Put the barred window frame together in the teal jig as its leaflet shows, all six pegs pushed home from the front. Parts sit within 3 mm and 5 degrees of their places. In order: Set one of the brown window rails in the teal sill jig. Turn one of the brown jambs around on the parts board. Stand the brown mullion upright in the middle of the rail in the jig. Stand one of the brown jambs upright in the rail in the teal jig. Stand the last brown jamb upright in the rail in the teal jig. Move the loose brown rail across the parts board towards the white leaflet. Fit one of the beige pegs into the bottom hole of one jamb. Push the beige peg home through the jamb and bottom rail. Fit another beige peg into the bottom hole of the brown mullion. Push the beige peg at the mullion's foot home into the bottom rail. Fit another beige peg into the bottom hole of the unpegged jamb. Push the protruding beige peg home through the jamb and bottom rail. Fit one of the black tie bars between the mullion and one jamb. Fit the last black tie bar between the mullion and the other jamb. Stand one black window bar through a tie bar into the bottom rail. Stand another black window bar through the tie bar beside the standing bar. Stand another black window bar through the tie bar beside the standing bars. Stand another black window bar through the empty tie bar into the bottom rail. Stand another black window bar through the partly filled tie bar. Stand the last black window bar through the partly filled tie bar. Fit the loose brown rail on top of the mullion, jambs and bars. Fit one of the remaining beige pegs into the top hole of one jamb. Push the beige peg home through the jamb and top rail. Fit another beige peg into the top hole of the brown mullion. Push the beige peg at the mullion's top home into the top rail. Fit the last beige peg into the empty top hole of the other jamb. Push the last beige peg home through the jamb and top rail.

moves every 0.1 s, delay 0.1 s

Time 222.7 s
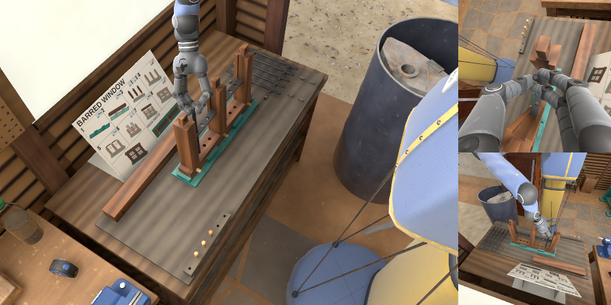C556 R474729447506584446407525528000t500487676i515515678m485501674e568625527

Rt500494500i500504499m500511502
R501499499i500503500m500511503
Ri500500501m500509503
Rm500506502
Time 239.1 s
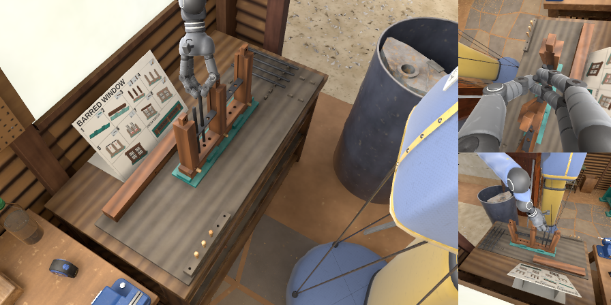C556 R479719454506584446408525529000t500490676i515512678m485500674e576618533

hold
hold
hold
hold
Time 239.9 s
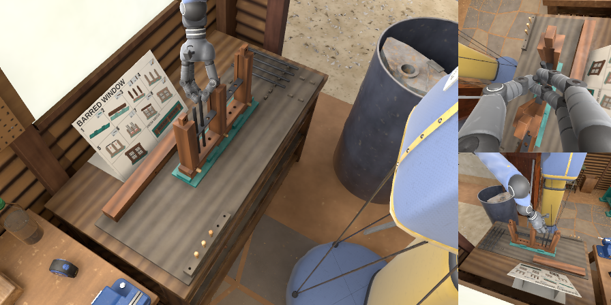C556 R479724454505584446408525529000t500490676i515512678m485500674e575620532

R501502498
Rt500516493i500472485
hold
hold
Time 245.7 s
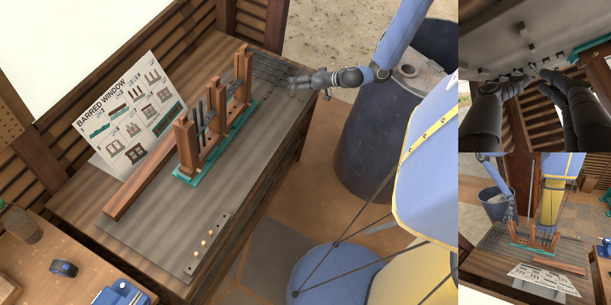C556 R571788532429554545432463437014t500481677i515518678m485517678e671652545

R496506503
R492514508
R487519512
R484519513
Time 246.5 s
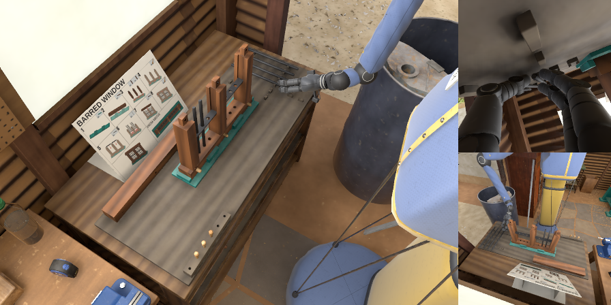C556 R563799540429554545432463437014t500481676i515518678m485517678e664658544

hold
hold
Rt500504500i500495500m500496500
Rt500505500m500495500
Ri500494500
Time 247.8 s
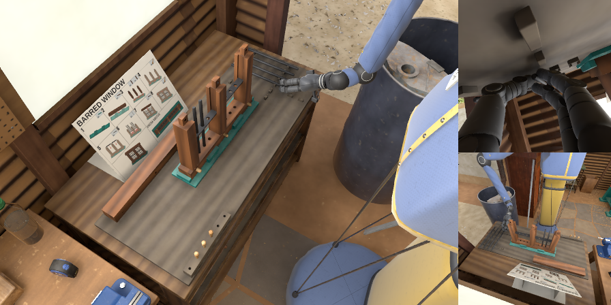C556 R562799540429554545432463437000t500489676i515513679m485502675e664658544

hold
Rt500521489
hold
hold
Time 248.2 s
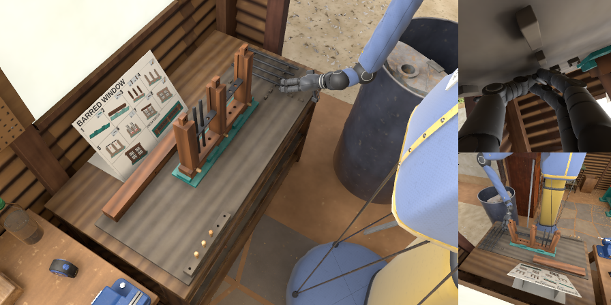C556 R562799540429554545432463437000t500490675i515513679m485500674e664658544

R500495498500500498500
R499491499498500497500
R497483501495500494500
R495475502492500492500e515461510
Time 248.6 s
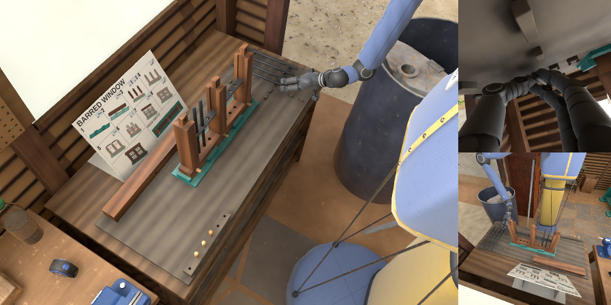C556 R562797540431558544430464438000t500490675i515513679m485500674e665656545

R494469504489501490500
R493466505487501490500
R492465506486501490500
R491465508484502490500
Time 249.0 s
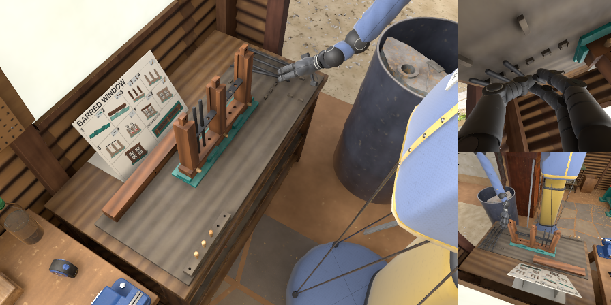C556 R559785542440573534425464445000t500490675i515513679m485500674e673639548

R489464510483504491500
R487463510481505491500
R483459513477508491500
R479457518474511490500
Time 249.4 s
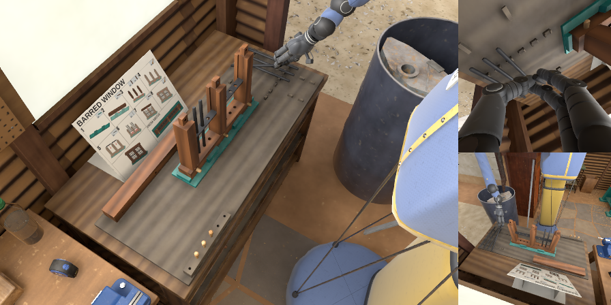C556 R554770546451586516417461459000t500490675i515513679m485500674e679627549

R477459519473514490500i500476489e476489506
R475463519473516491500
R473465520474518491500
R472469520476519491500
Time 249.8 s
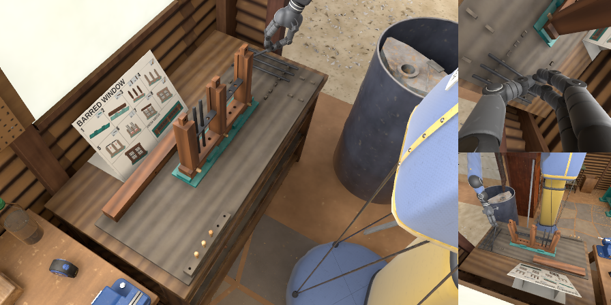C556 R544755554463592489408462494000t500490675i515513679m485500674e672622551

R471474520477520491500
R471477520479521491500
R471480519481522491500
R471483519483522490500
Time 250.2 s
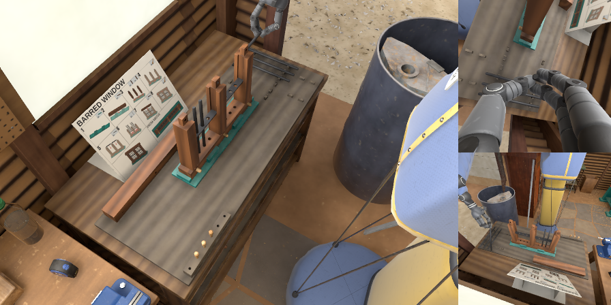C556 R532745562468590469408479533000t500490675i515513679m485500674e657623553

R472486518485521490500
R474488516486520491500t500520490i500475488e455506497
R477491514489519492500e461505496
R479492512491518492500
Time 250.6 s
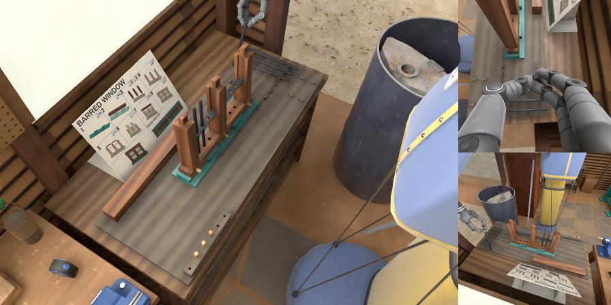C556 R520740570469585458422502563000t500490675i515513679m485500674e639625552

R481492511493517492500
R482489509494515492500
R484483504495512493500
R484476497496509495500
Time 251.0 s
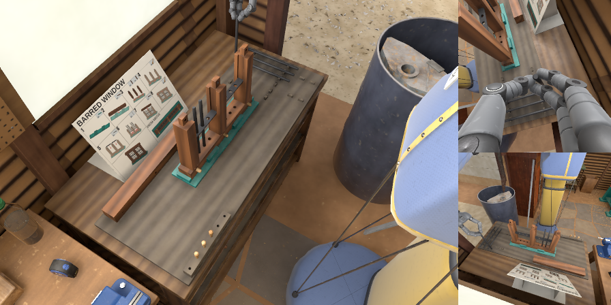C556 R512736575469584456440519578000t500490675i515513679m485500674e626627551

R485470486498504496500
R486466474499499497500
R484466461499495499500e487487499
R483469451500491500500
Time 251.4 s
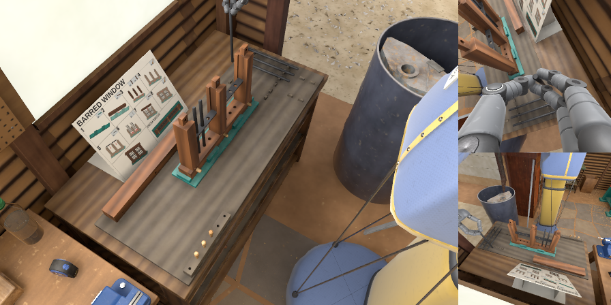C556 R504724568471584454445524580000t500490675i515513679m485500674e622623550

R481474445500489500500
R479477441499488500500
R479479440499488500500t500519491i500474487e472489495
R479478440500488500500e471481494
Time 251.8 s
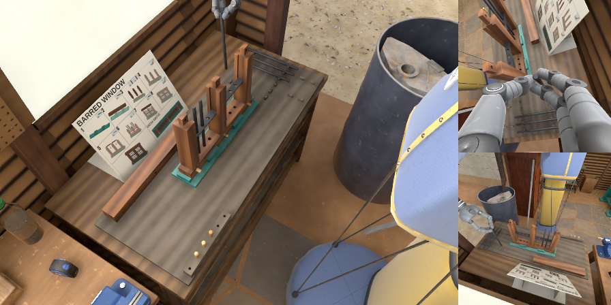C556 R496714544479584450433524570000t500490675i515513679m485500674e617619550

R480477440500488500500e469484493
R480478440499488500500e466485490
R479478440499488500500e463481487
R479478441500488500500e461483487
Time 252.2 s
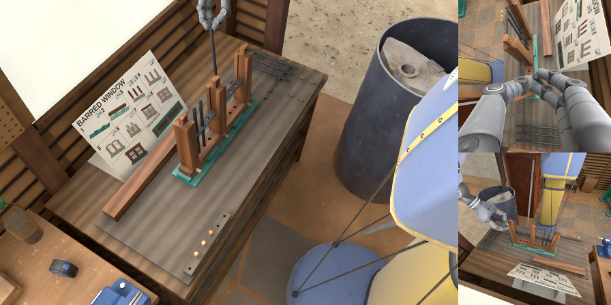C556 R486705518488584447421524557000t500490676i515513679m485500674e606611547

R480479440500489499500e460488484
R480478441499489500500e461486482
R483480441499489500500e463480482
R486479444500490500500e465482481
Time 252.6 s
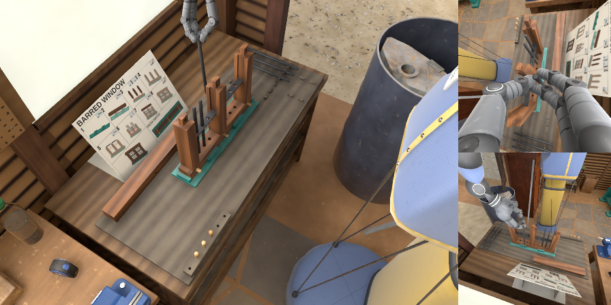C556 R477697492497584446413525542000t500490676i515513679m485500674e591604541

R493481448500491500500e472488484
R501487454499492500500e482495490
R509490463499495500500
R514492472499497500500
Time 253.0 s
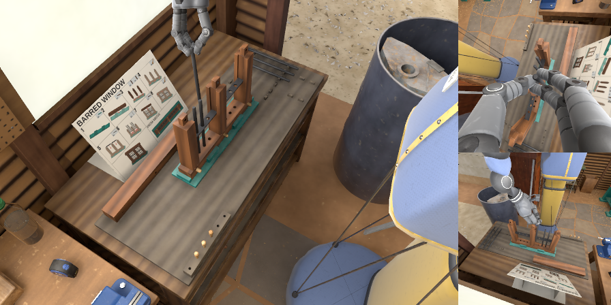C556 R475690471505584446408525531000t500490676i515513679m485500674e580597535

R516495480
R514497486
R510498491500500500500t500518491i500473486
R506498494
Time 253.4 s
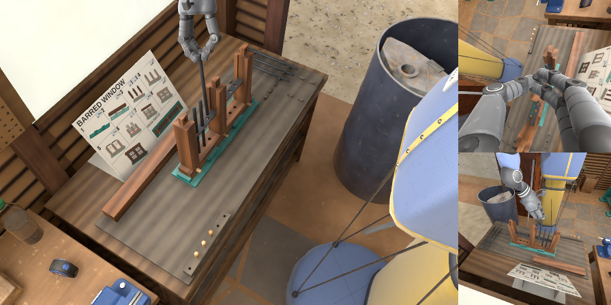C556 R481689463505584446408525529000t500490676i515513679m485500674e582599536

hold
R501498498
hold
hold
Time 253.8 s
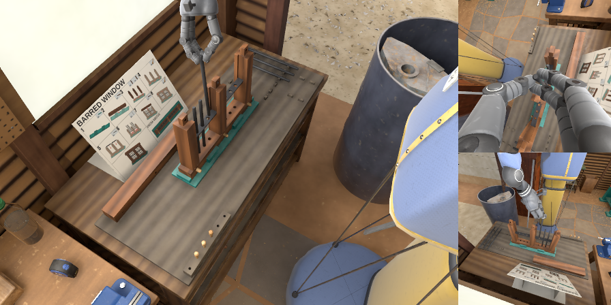C556 R482689463506584446408525529000t500490676i515513679m485500674e583599537

hold
hold
hold
hold
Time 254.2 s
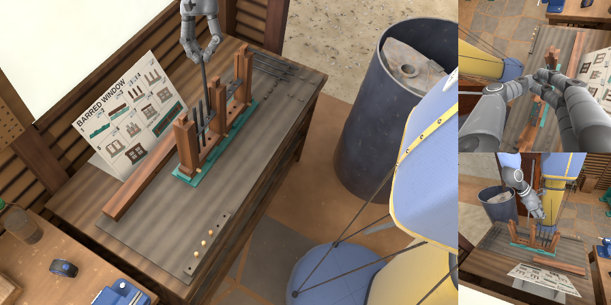C556 R482689463505584446408525529000t500490676i515513679m485500674e583599537

R500499498
R500500498
R500501498
R500501497
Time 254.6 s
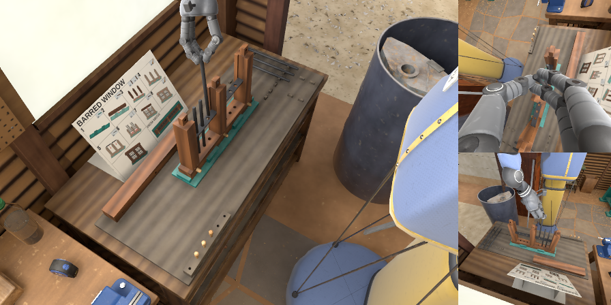C556 R482690463506584446408525529000t500490676i515513679m485500674e583599537

hold
R501500498
R501500498
hold
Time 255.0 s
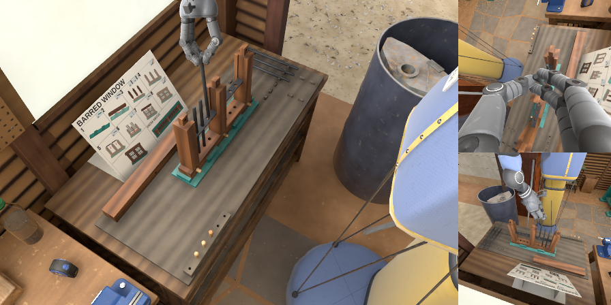C556 R482691462506584446408525529000t500490676i515513679m485500674e583600536

hold
hold
hold
hold
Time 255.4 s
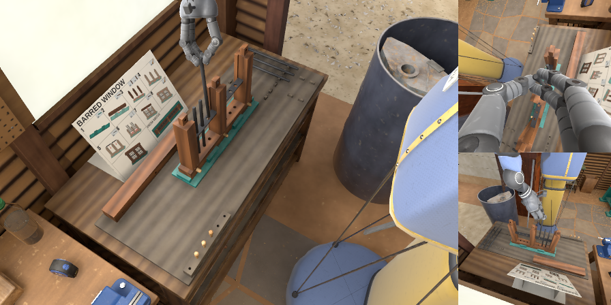C556 R482691462505584446408525529000t500490676i515513679m485500674e582600536

hold
hold
R500499498i500472485
R499500498
R499500498
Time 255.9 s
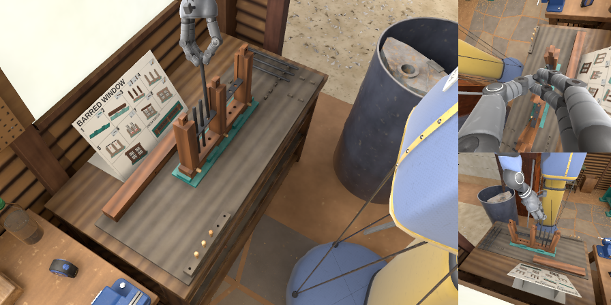C556 R482691462505584446408525529000t500490676i515513679m485500674e582600536

hold
R500499498
R500500498
R500502498
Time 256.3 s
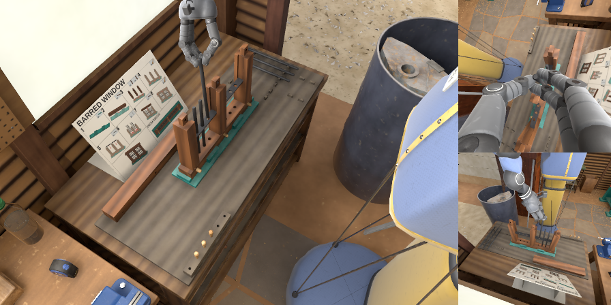C556 R481692462506584446408525529000t500490676i515513679m485500674e582600536

R501503499
R501503499
R501502498
R501500498
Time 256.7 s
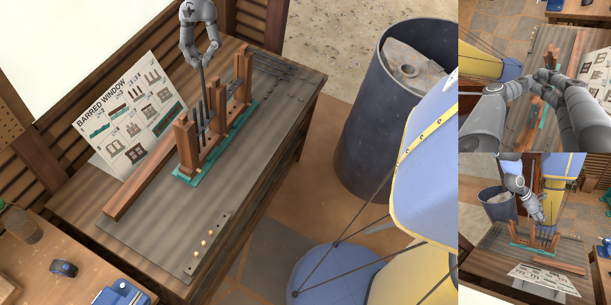C556 R481694462506584446408525529000t500490676i515513679m485500674e582602536

hold
Rt500517492
hold
R501503498
R503513498e498504499
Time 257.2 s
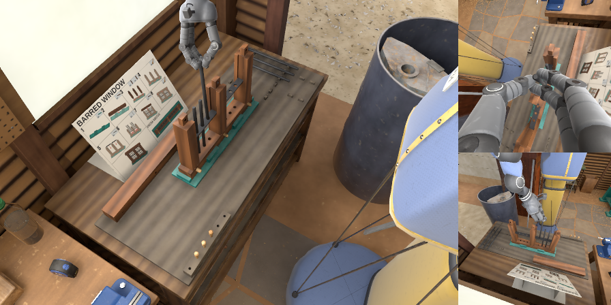C556 R481694462506584446408525529000t500490676i515513679m485500674e582602536

R505526499
R507538500
R508544500
R506541500
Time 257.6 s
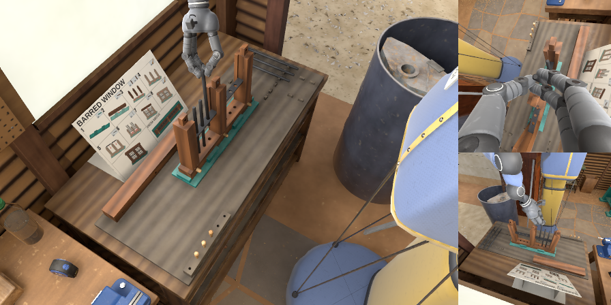C556 R483706462506584446408525529000t500490676i515513679m485500674e581607536

R504533499e498516498
R502523498
R501512498
R501504498
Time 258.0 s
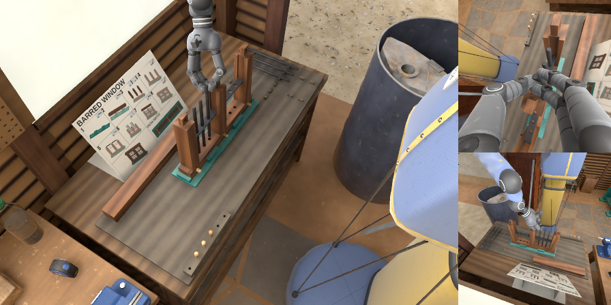C556 R484721462506584446408525529000t500490676i515513679m485500674e581615536

hold
hold
hold
R500500499
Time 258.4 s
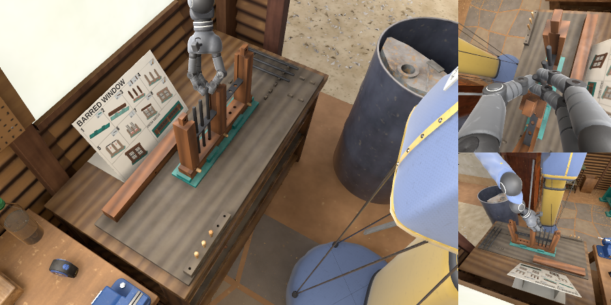C556 R484723462506584446408525529000t500490676i515513679m485500674e581616536

R500502499
R501503498
R501503498
hold
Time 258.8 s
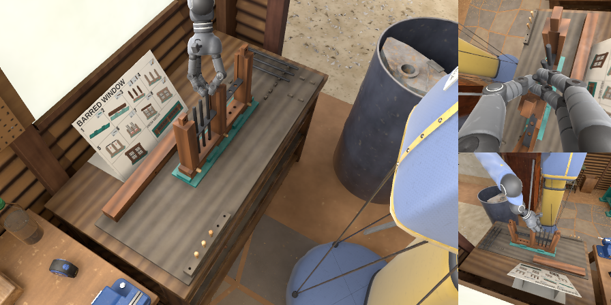C556 R484725462506584446408525529000t500490676i515513679m485500674e581616536

R501499499
hold
hold
R500502499
R500506499
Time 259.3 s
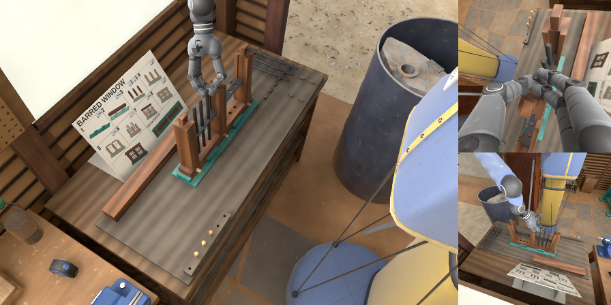C556 R484725462505584446408525529000t500490676i515513679m485500674e581617536

R500507499
R500505499
R500502499i500471485
hold
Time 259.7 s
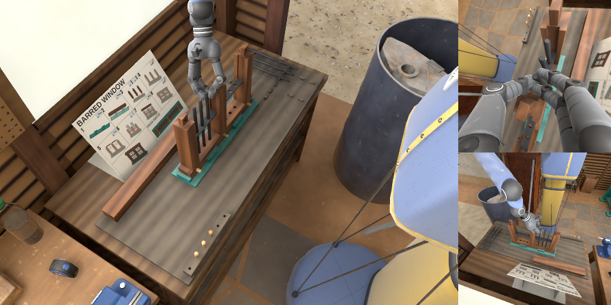C556 R484729463506584446408525529000t500490676i515513679m485500674e580619535

R501498498
hold
Rt500513494i500478489m500494497
Rt500504498i500492497m500498499
